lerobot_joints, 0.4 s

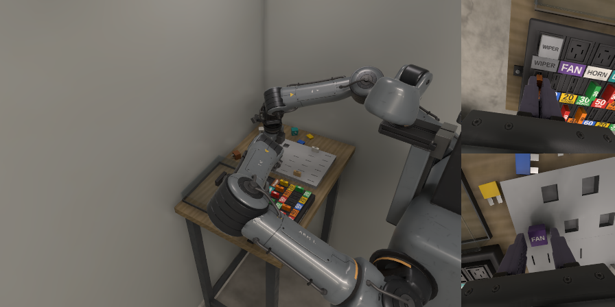R joints 114 16 -132 65 -67 35 -49, 626 -214 55, 0 0 -100, 11 -99 0, 39. L joints 122 18 -119 102 -66 26 -2, 479 85 79, 1 0 -100, 11 -99 0, 8. Torso joints 380. Base. Camera 21 652 948, 53 -55 -64, -76 -65 -7
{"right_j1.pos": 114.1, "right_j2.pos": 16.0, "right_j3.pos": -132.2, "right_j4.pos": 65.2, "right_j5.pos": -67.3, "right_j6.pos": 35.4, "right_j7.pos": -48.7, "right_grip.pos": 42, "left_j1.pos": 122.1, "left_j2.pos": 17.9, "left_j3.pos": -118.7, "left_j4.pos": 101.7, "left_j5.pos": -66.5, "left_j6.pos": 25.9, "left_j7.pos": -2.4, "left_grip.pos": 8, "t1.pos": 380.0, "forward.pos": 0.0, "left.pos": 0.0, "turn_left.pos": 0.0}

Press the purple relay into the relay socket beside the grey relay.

{"right_j1.pos": 113.2, "right_j2.pos": 16.3, "right_j3.pos": -132.1, "right_j4.pos": 65.6, "right_j5.pos": -66.5, "right_j6.pos": 34.4, "right_j7.pos": -48.4, "right_grip.pos": 42, "left_j1.pos": 121.1, "left_j2.pos": 17.8, "left_j3.pos": -119.0, "left_j4.pos": 101.8, "left_j5.pos": -65.9, "left_j6.pos": 24.8, "left_j7.pos": -2.1, "left_grip.pos": 0, "t1.pos": 379.1, "forward.pos": 0.0, "left.pos": 0.0, "turn_left.pos": 0.0}
